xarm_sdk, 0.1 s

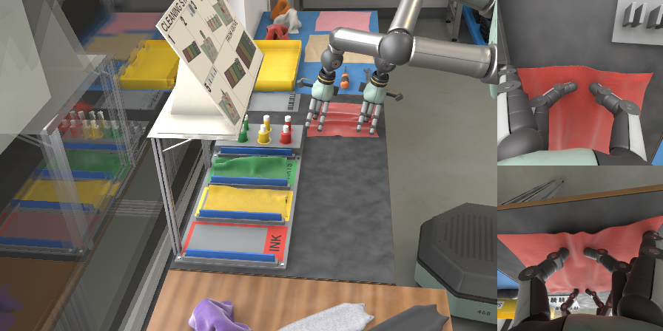R 514 93 17, 24 0 -97, -12 99 -3, 22, tips 0 -27 144, 23 94 137, 0 13 143, -23 90 139. L 694 112 17, 24 2 -97, 14 -99 1, 17, tips 0 23 144, 23 -94 136, 0 -12 143, -23 -91 138. Base. Camera 300 1889 1097, 29 -76 -58, -95 -31 -7
right.set_servo_cartesian([514.2, 92.6, 16.8, -178.3, 13.7, -172.6])
right.set_gripper_position(145)
right.move_thumb(0.0, -26.5, 144.1)
right.move_index(23.0, 93.6, 136.6)
right.move_middle(0.0, 12.7, 143.0)
right.move_ring(-23.0, 89.8, 139.5)
left.set_servo_cartesian([694.5, 112.4, 16.9, 179.3, -13.8, 8.0])
left.set_gripper_position(117)
left.move_thumb(0.0, 23.3, 143.6)
left.move_index(23.0, -94.2, 136.3)
left.move_middle(0.0, -11.8, 143.1)
left.move_ring(-23.0, -91.4, 138.2)
base.move(0.0, 0.0, 0.0)

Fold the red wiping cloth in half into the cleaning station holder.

right.set_servo_cartesian([511.9, 99.1, 12.0, -179.3, 13.5, -172.6])
right.set_gripper_position(67)
right.move_thumb(0.0, -17.1, 142.1)
right.move_index(23.0, 86.6, 140.6)
right.move_middle(0.0, 10.7, 143.0)
right.move_ring(-23.0, 89.7, 139.4)
left.set_servo_cartesian([693.2, 119.3, 11.0, 180.0, -13.5, 7.9])
left.set_gripper_position(0)
left.move_thumb(0.0, 14.8, 142.6)
left.move_index(23.0, -89.0, 139.8)
left.move_middle(0.0, -10.4, 143.1)
left.move_ring(-23.0, -86.4, 141.2)
base.move(0.0, 0.1, 0.0)
